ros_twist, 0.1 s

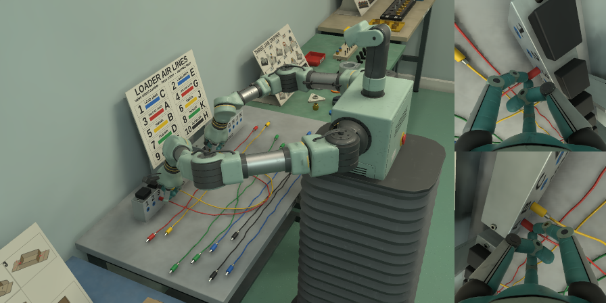R 636 -32 58, 35 -1 -94, -94 0 -35, 19, tips 0 28 100, 9 9 144, -8 9 144. L 634 279 57, 34 0 -94, 94 0 34, 18, tips 0 -28 100, 8 -8 144, -8 -8 144. Base. Camera -311 1406 1160, 43 -72 -54, -87 -49 -5

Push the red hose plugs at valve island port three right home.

right_twist: {linear: {x: -0.015, y: 0.006, z: 0.004}, angular: {x: 0.00, y: 0.00, z: 0.00}}
right_gripper: {position: 0.005}
right_thumb: {thumb_x: 0.000, thumb_y: 0.000, thumb_z: 0.000}
right_index: {index_x: 0.000, index_y: 0.000, index_z: 0.000}
right_middle: {middle_x: 0.000, middle_y: 0.000, middle_z: 0.000}
left_twist: {linear: {x: -0.008, y: -0.005, z: -0.005}, angular: {x: 0.00, y: 0.00, z: 0.00}}
left_gripper: {position: 0.018}
left_thumb: {thumb_x: 0.000, thumb_y: 0.000, thumb_z: 0.010}
left_index: {index_x: 0.000, index_y: 0.000, index_z: 0.000}
left_middle: {middle_x: 0.000, middle_y: 0.000, middle_z: 0.000}
cmd_vel: {linear: {x: 0.000, y: 0.000}, angular: {z: 0.00}}
